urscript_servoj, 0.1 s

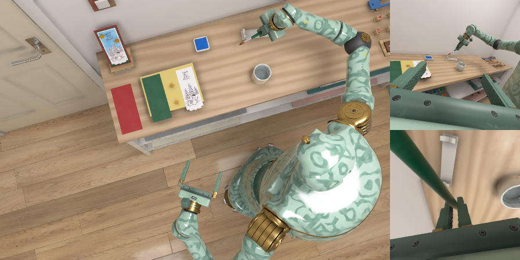R joints 66 64 -50 98 -139 101 -75, 543 -391 154, 31 6 -95, -90 32 -28, 11. L joints -12 48 27 137 -74 65 -67, 356 215 273, 36 -93 -7, -93 -37 5, 110. Torso joints 305. Base. Camera 338 272 1471, 11 -12 -99, -76 -65 -1
servoj([1.1581, 1.1191, -0.8732, 1.7183, -2.4230, 1.7714, -1.3120]) # right
rq_move(230) # right
servoj([-0.2117, 0.8306, 0.4759, 2.3859, -1.2891, 1.1288, -1.1666]) # left
rq_move(0) # left
set_torso([0.305])
set_base([0.000, 0.000, 0.0000])

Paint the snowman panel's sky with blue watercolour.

servoj([1.3297, 1.0787, -1.0421, 1.8251, -2.6136, 1.9940, -1.3784]) # right
rq_move(254) # right
servoj([-0.2124, 0.8306, 0.4771, 2.3860, -1.2890, 1.1294, -1.1666]) # left
set_base([0.000, 0.000, -0.0001])
